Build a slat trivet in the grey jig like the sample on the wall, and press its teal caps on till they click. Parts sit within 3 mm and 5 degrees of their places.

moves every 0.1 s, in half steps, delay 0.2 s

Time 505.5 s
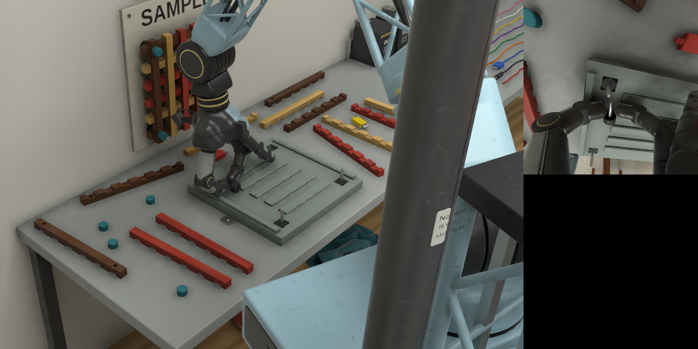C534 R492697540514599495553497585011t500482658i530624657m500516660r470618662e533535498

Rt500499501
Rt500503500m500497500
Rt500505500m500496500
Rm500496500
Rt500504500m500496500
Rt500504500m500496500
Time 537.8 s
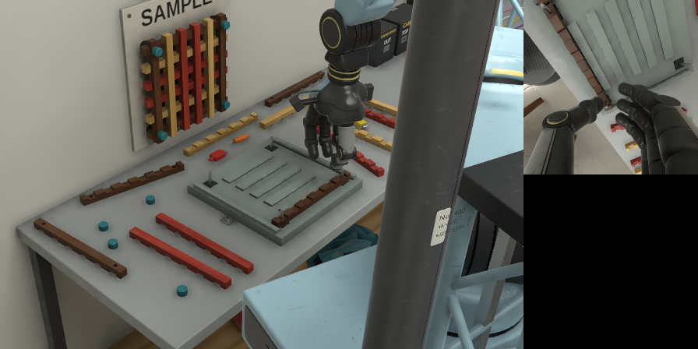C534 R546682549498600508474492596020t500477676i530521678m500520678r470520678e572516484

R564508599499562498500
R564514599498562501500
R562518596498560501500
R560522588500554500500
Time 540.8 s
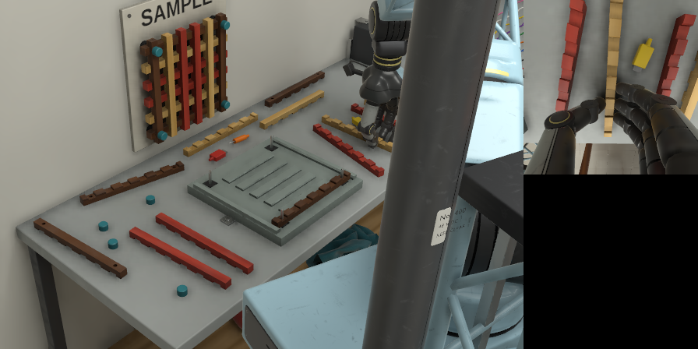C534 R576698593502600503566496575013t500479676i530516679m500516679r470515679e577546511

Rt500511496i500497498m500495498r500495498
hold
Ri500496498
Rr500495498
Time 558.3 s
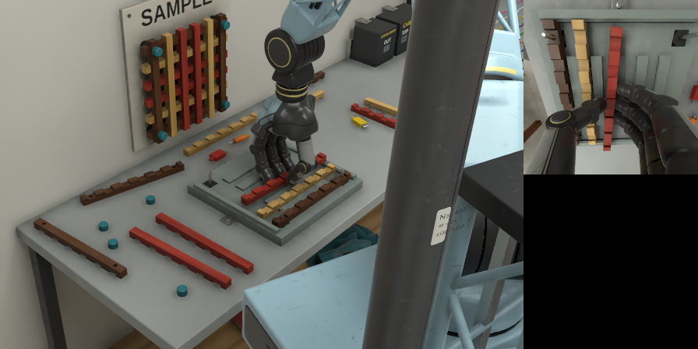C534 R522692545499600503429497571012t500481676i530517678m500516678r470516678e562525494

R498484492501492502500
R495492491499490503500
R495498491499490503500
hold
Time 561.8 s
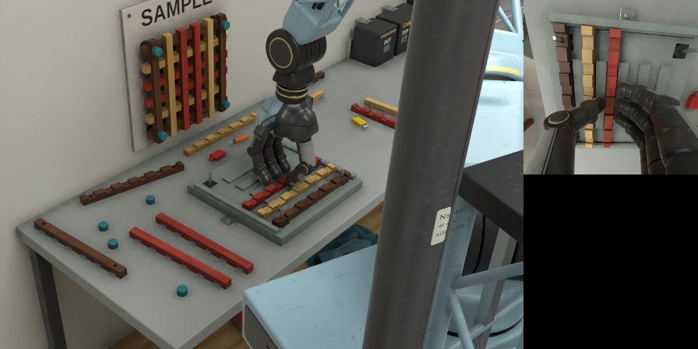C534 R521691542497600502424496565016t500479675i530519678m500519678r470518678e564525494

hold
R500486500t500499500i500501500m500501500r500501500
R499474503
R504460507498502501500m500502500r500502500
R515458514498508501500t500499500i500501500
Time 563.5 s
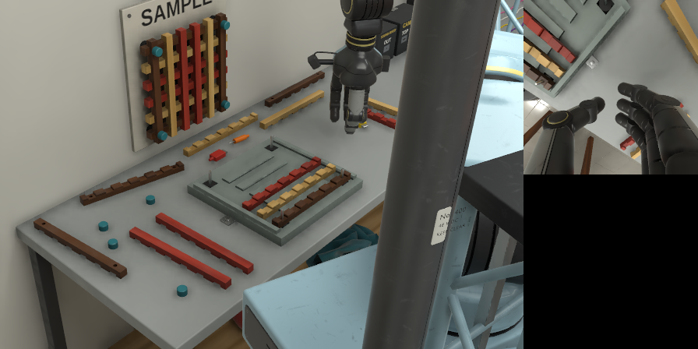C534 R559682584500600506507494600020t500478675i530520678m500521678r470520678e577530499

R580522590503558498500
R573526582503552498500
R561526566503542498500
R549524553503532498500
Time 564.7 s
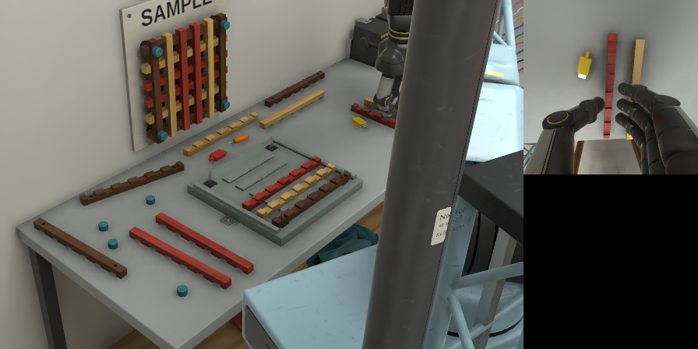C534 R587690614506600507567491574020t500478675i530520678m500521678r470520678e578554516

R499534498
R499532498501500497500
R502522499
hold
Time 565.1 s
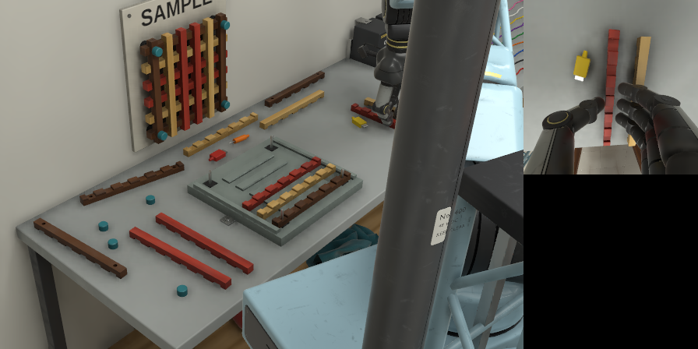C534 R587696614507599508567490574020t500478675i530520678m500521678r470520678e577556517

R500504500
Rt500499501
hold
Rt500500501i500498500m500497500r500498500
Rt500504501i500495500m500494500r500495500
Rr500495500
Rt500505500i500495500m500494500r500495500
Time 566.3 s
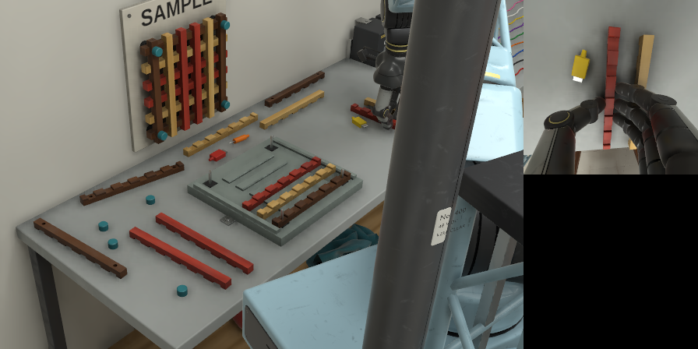C534 R587697614507599508567489574013t500479676i530516678m500515678r470515679e576557518

Rt500510497i500496499m500495498
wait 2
R500492500
R501478502
R500452500
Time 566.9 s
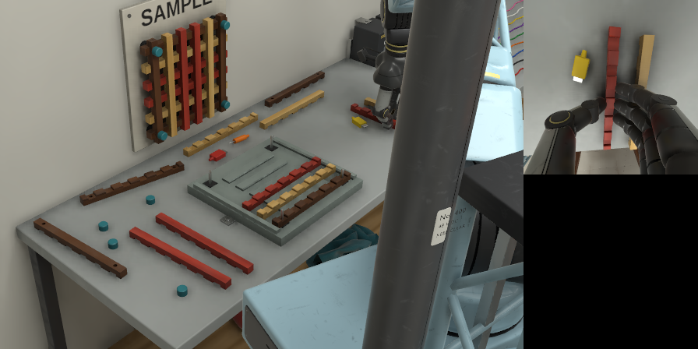C534 R587698614508599508567489574011t500481675i530516678m500515678r470515678e576557518

R498436497500498500500
R486440487500492500500
R472460475500482500500e503456473
R453474458500470500500
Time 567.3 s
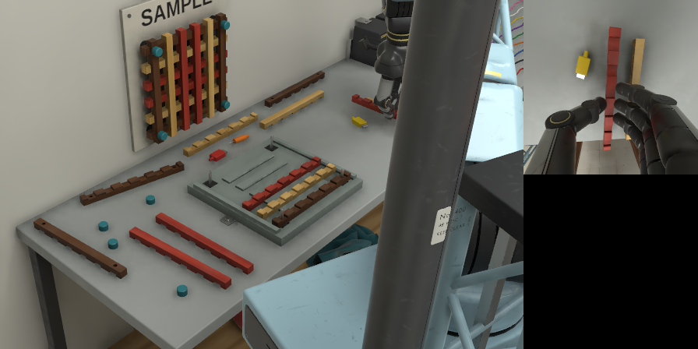C534 R587689614508599508566489574011t500481676i530516678m500516678r470515678e576552515

R439480443498462501500
R423486431498454501500
R414492423498448501500
R408494417500444500500
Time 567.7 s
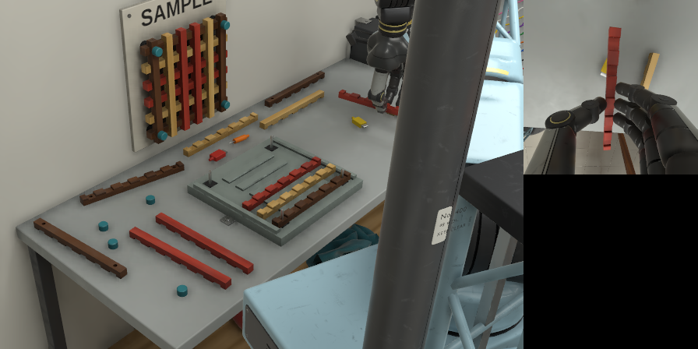C534 R578683606506599510551489585011t500481676i530516678m500516678r470515678e575542509

R407496415500442500500
R407498415497442499500e496464470
R407502415497442499500
R408504417498442501500
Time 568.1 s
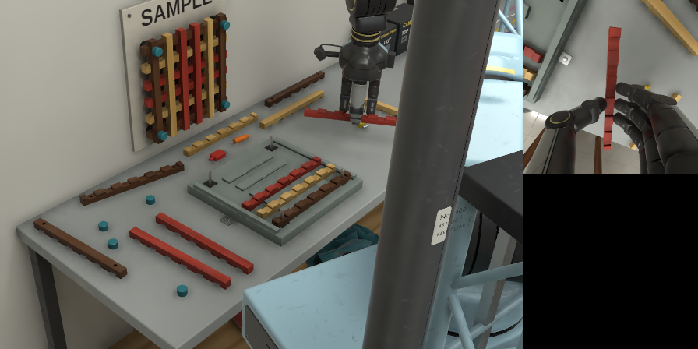C534 R559681589502599512513488598011t500481676i530516678m500516678r470515678e572531500

R407506415498442501500i500494498m500494498r500495498
R406508418498442501500
R408512417498444501500
R414514423498448501500
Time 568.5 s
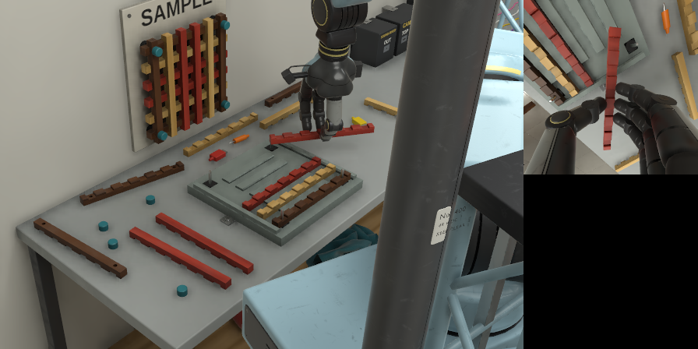C534 R540682572498599511471489595011t500481676i530516678m500516678r470515678e570525495

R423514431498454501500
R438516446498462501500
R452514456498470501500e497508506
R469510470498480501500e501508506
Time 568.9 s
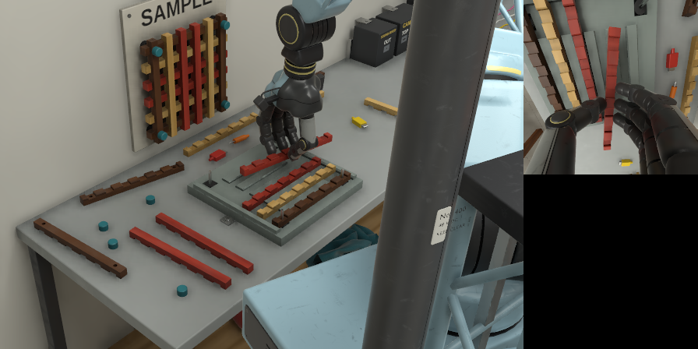C534 R521685556494599509438489577011t500481676i530516678m500516678r470515678e565523493

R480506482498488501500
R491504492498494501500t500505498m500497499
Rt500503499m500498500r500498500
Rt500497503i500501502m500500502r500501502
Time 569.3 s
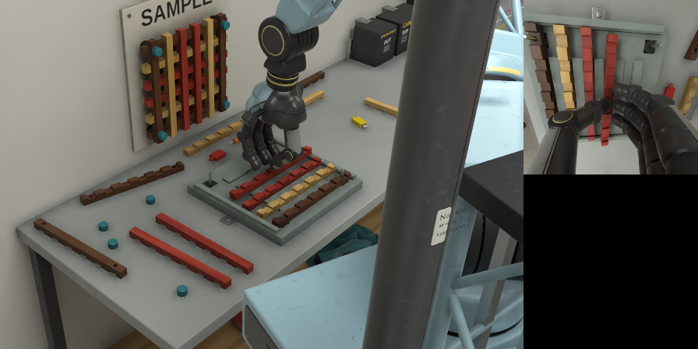C534 R514687549492599507426490566000t500488673i530511676m500511677r470511676e564524494

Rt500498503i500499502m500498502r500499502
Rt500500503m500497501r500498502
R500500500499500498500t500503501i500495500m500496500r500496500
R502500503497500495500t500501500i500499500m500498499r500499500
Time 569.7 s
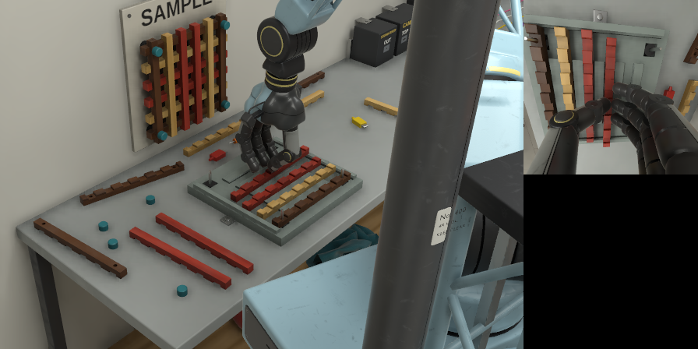C534 R513687549492599506425490565000t500487675i530511678m500510678r470511678e564525494

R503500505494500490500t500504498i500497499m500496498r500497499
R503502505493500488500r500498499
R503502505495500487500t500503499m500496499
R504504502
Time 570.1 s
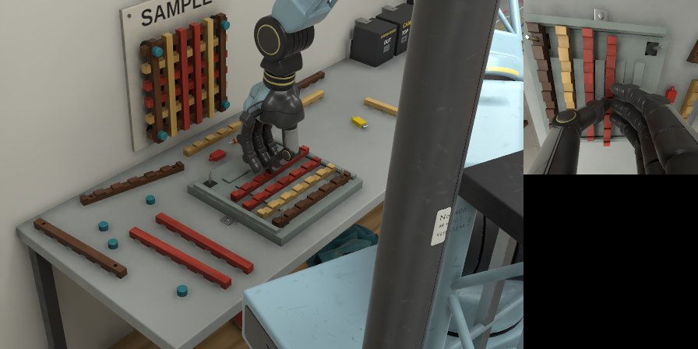C534 R514687549496600504425494566000t500488676i530508678m500509678r470508678e562526495

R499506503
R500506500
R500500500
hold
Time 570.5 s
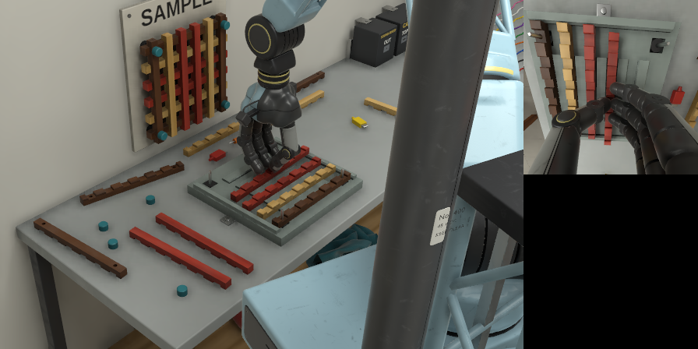C534 R514688550501600502425500566000t500489676i530507677m500509679r470506677e559527496

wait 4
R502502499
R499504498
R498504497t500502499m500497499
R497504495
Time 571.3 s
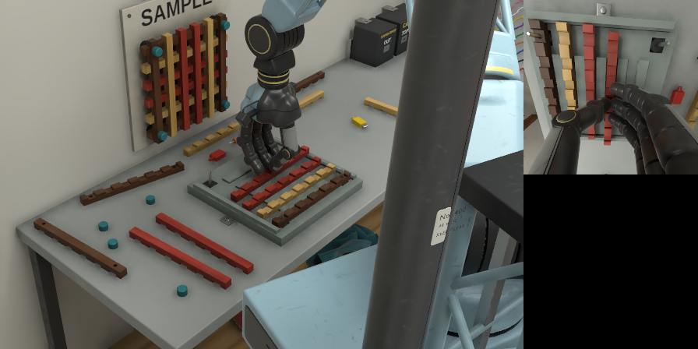C534 R514688550501600502425500566000t500489676i530507677m500509679r470506677e559527496

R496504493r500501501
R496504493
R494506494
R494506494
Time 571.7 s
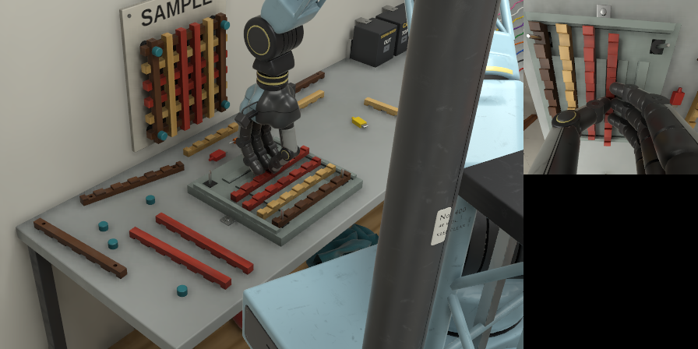C534 R514689549501600502425500566000t500489676i530506677m500509679r470505676e558527496

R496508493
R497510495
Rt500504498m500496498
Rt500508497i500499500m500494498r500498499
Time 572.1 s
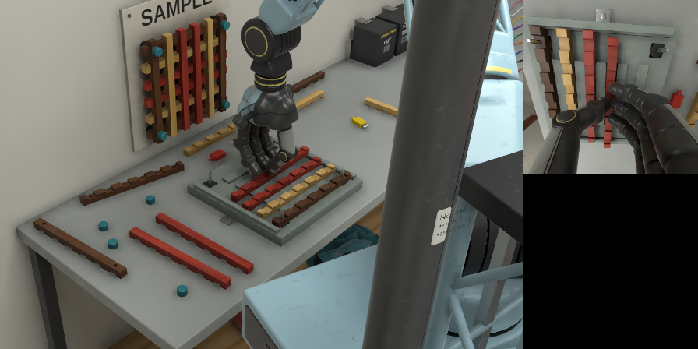C534 R513689548501600502425500566000t500489676i530505676m500509679r470506677e557527496

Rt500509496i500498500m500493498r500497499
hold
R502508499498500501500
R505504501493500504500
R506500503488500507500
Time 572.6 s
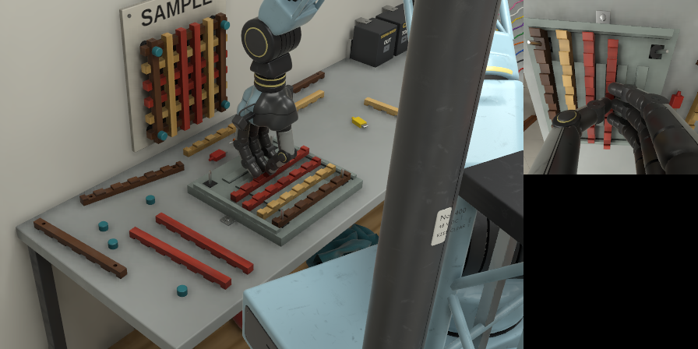C534 R512689548501600502425500566000t500491675i530503676m500509678r470504677e557527496

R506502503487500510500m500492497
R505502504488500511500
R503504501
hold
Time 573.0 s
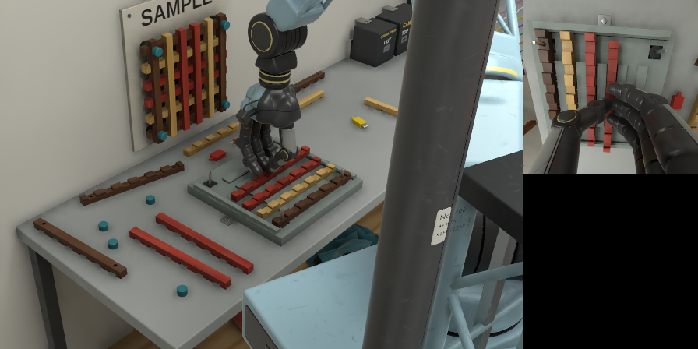C534 R513689548497600496425500566000t500491675i530503676m500509679r470504676e564529499

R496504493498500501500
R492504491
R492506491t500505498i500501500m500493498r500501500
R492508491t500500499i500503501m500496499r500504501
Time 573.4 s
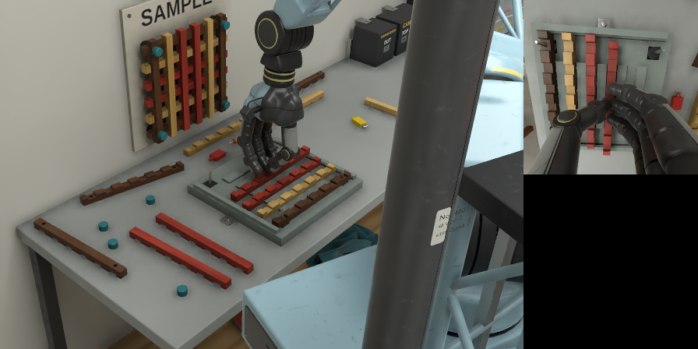C534 R513689548493599493425500566000t500491675i530503676m500509679r470503676e568531500

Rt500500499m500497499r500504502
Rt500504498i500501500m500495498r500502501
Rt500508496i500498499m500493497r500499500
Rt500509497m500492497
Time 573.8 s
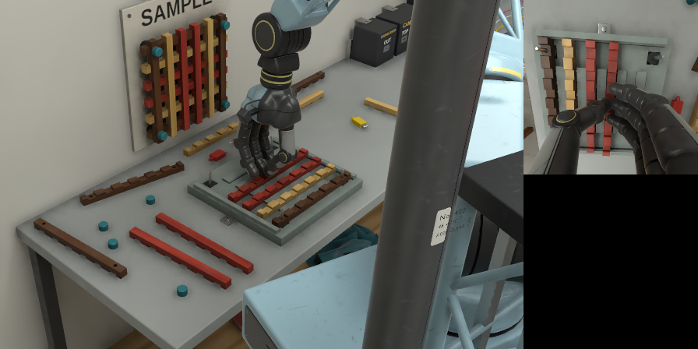C534 R512689547493599492425500566000t500489675i530505677m500509679r470504676e567531500

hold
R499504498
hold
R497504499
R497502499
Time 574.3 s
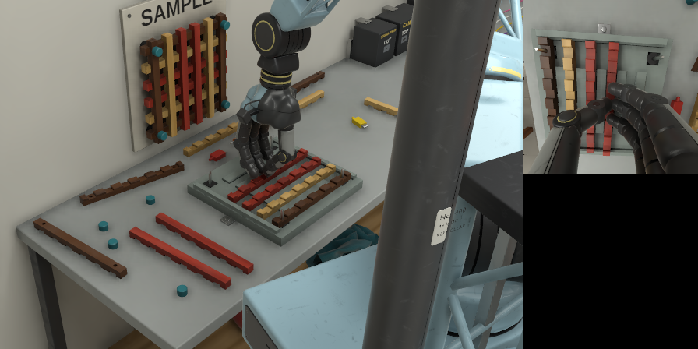C534 R511690547493599492425500566000t500491675i530503676m500510679r470503676e567531500

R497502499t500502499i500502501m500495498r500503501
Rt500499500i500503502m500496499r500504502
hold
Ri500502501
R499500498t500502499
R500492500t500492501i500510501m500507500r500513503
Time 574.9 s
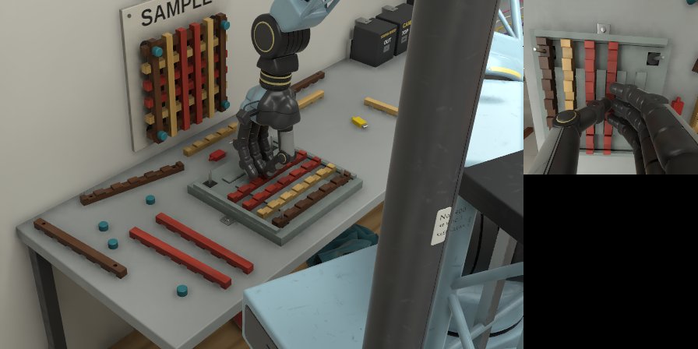C534 R511690547493599492425500566000t500489675i530506678m500510679r470504676e567531500

R501480502t500474502i500529502m500526501r500532503
R501464506t500467502i500534501m500533500r500536502
R501458513t500467500m500525500r500526500
R502468536502500499500i500520498m500520498r500520498
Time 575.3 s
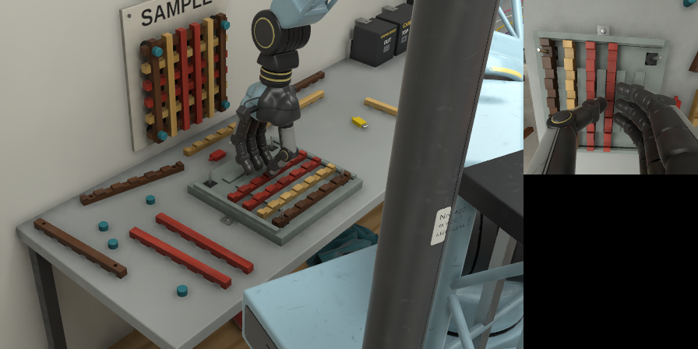C534 R511687547493599492425500566024t500476677i530523680m500524680r470523679e567530499

R504484558r500512499
R505494588502500496500t500494499
R507496607i500503500
R506498619505500497500e499552542
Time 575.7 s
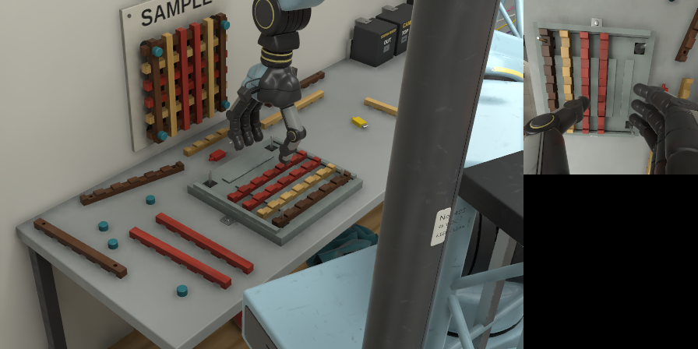C534 R512681556494600493425500566074t500450676i530547678m500548678r470548678e569529498

R508502622507500496500e498556545
R508508622e491562544
R506514622506500499500e485568546
R506526619508500498500e483576547
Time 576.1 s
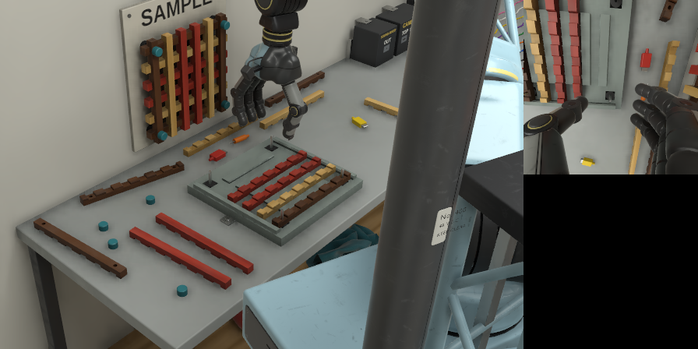C534 R514681581496600496425500566078t500448676i530549678m500550678r470549678e568540507

R508534613508500498500
R506542594507500496500
R504542574
R501530550
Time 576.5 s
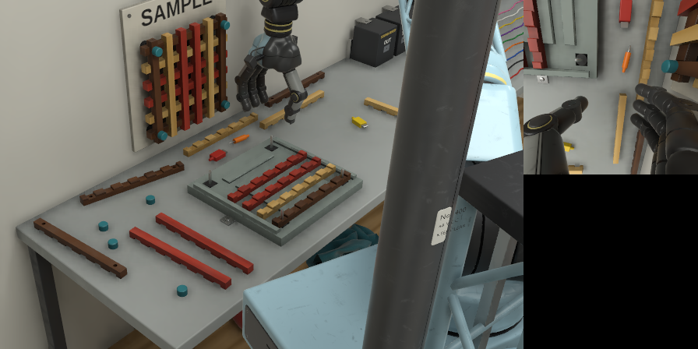C534 R516687605498600498425499566078t500448676i530549678m500550678r470549678e565556518

R501520530504500500500
R501510513
hold
hold
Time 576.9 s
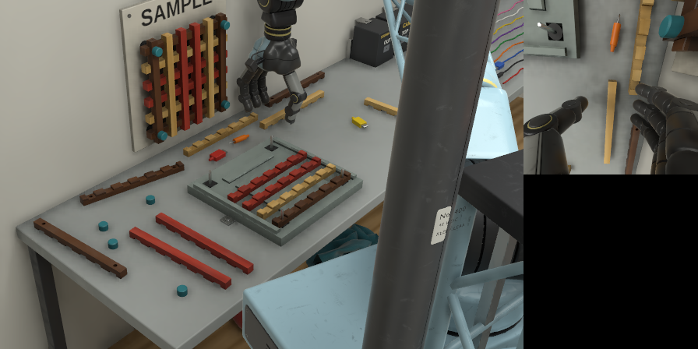C534 R516693615499600500425499566078t500448676i530549678m500550678r470549678e562568523

hold
R498500501
R494500506
R490502510502500499500
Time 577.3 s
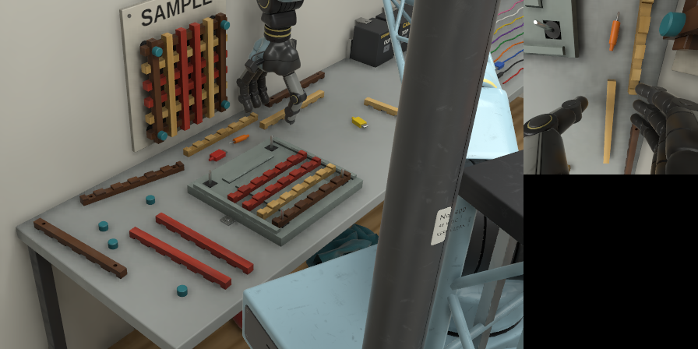C534 R516693615499600501425499566078t500448676i530549678m500550678r470549678e562568523

R487504514
R490512510
R494518506
R498522501
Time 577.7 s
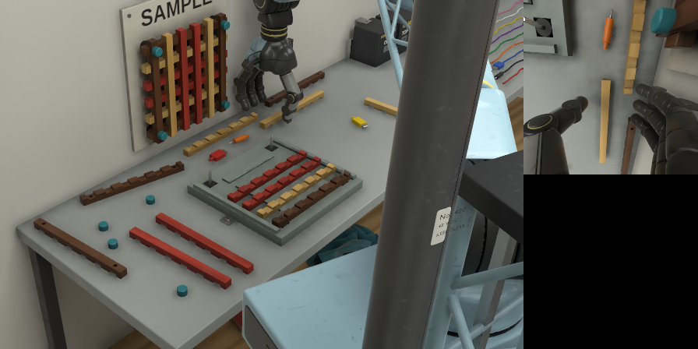C534 R514693617499600501425498566078t500448676i530549678m500550678r470549678e560570524

R502516499
R509510495
R518502492
R527498487
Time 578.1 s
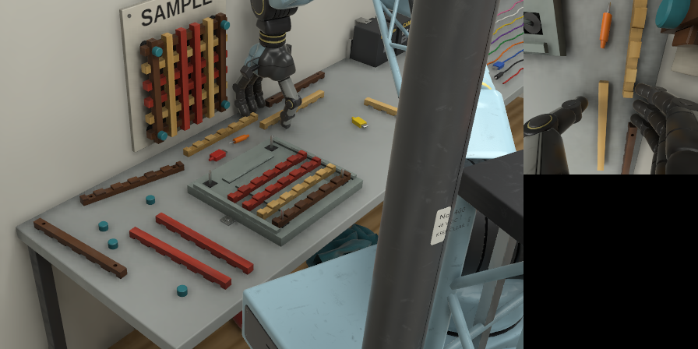C534 R514698617499600501424499566078t500448676i530549678m500550678r470549678e559573525

R533498481
R531500482
R529500486
R519500489
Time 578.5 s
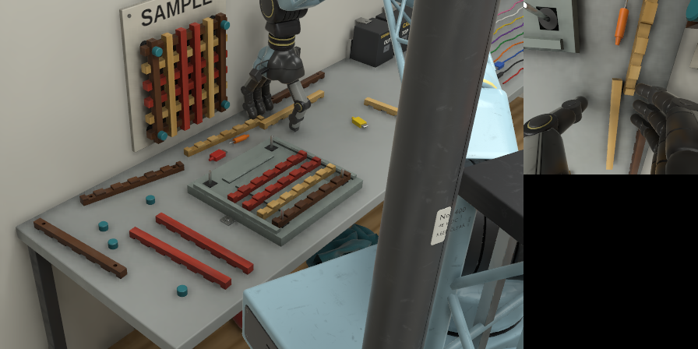C534 R520698614499600502425498566078t500448676i530549678m500550678r470549678e562570524

R512500493500500500500
R507500496
hold
hold
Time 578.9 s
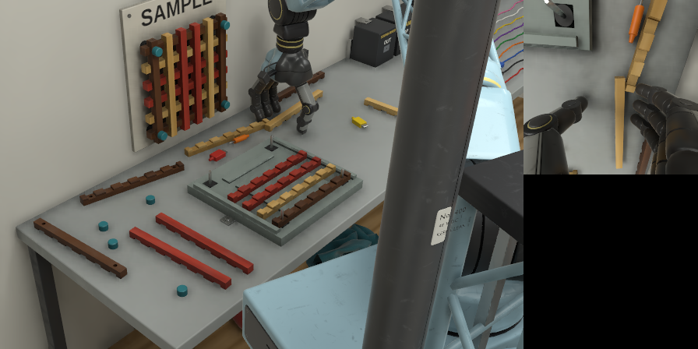C534 R523698612499600502425498566078t500448676i530549678m500550678r470549678e566567523

hold
R497486502t500503500i500497500m500496500r500497500
R491474505t500507500i500493500m500493500r500493500
R480464514t500510500i500490500m500490500r500490500
R470464520500502500500t500512500i500489500m500489500r500489500
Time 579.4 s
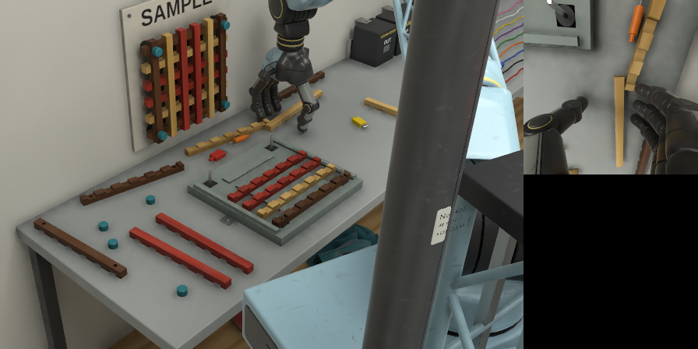C534 R523696612499600502425498566076t500449676i530548678m500548678r470548678e566566522

R461472509501506502500t500512500i500488500m500489500r500488500e486498499
R457484486502512503500t500512500i500488500m500488500r500488500
R455494462502520503500t500512500i500488500m500488500r500488500
R452500449505522504500t500512500i500488500m500488500r500488500
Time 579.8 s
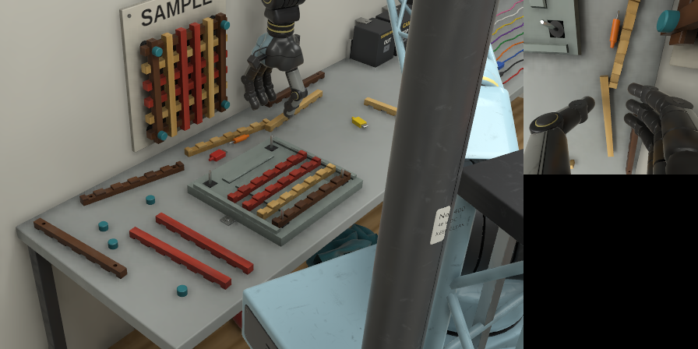C534 R516690615498600502427497568050t500462676i530535678m500535678r470535678e563566522

R462506458504518502500t500502500i500499500m500499500r500498500
R473504474502512503500t500506498i500497499m500498499r500497499
R488504491t500503500i500497500m500498500r500497500
Rt500505500i500495500m500495500r500496500
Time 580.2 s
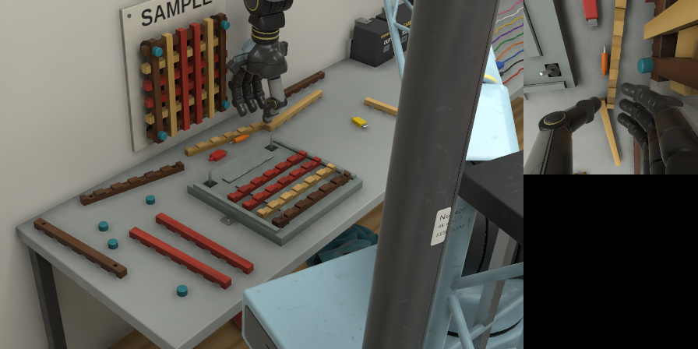C534 R508690606497600506437494577031t500472676i530525678m500526678r470525678e558558518

hold
Rt500503499m500499499r500498499
R500502500t500501500m500499500r500499500
R498506501
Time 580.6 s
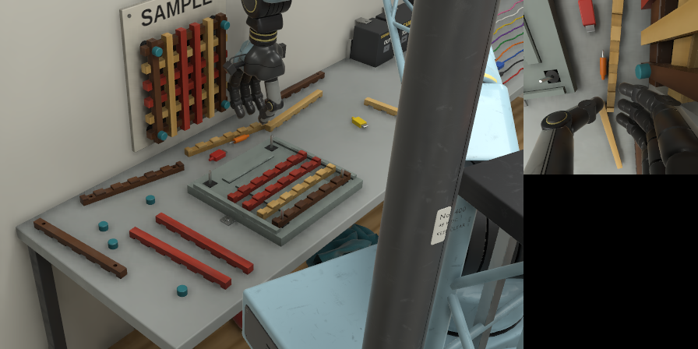C534 R507690605496600505438493578022t500476676i530521678m500522678r470521678e558558518

R498514504
R498524504
R498532504
R497530502
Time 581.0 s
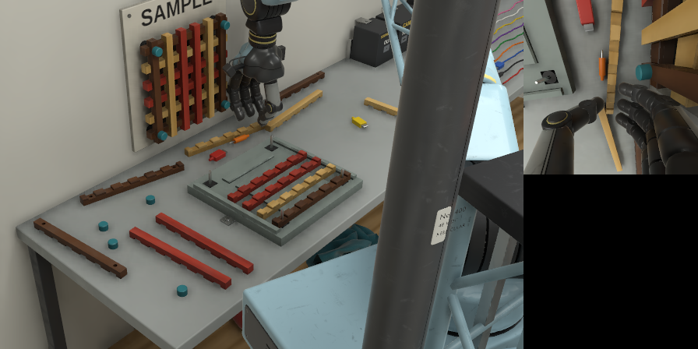C534 R506692606496600505438493578021t500477676i530521678m500521678r470520678e557559519

R497522499
hold
hold
hold
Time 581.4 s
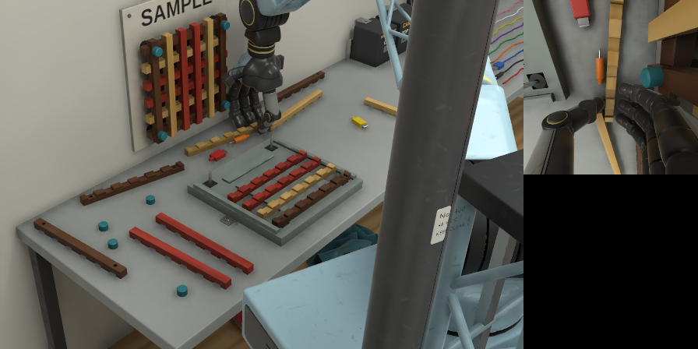C534 R506698606496600505438493578021t500477676i530521678m500521678r470520678e556563520

Rt500501500i500498500m500499500r500498500
Rt500505500i500495500m500495500r500495500
Ri500495500r500495500
Rt500505500i500495500m500495500r500495500
R500500500t500499500i500499500m500495500r500494500
Rt500501500m500499500r500499500
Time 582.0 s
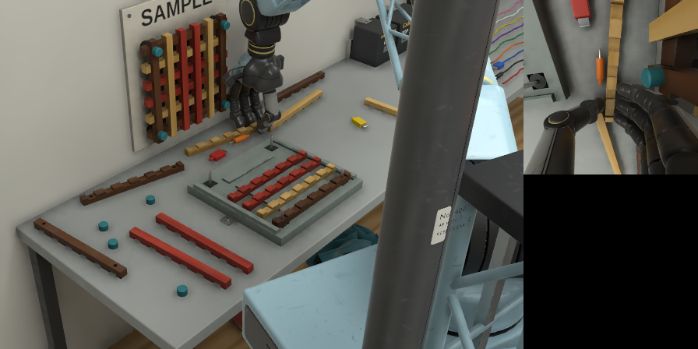C534 R506698606496600505438493578015t500480676i530517678m500518678r470517678e556563520

Rt500505498i500497499m500499499r500498499
Rt500510497i500495498m500498499r500497498
Rt500511496i500494498m500496498r500495498
Rr500495498
Rm500495498
Rr500494498
hold
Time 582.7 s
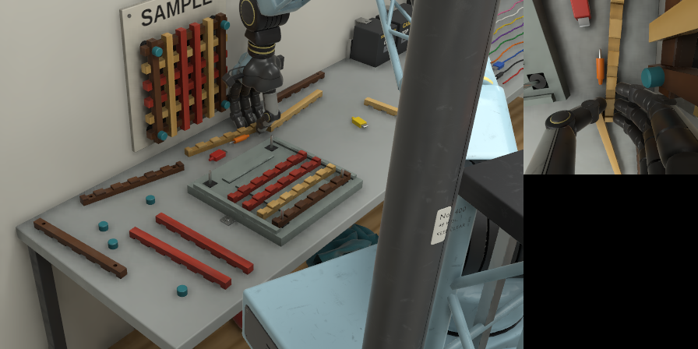C534 R506698606496600505438493578012t500481676i530516678m500516678r470515678e556563520

R500498500
R500488500
R503476498
R512462489
R525454476
R544444461
